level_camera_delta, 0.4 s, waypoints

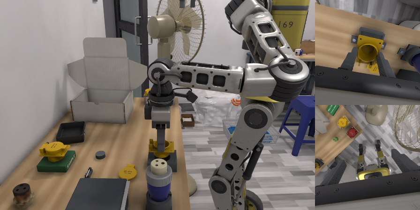R 134 15 1156, 0 100 0, 48 0 87, 110. L 9 370 596, 0 100 0, -4 0 -100, 47. Base. Camera 449, 0 39 92, 100 0 0

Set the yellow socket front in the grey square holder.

L502525497500501500494 B500500500
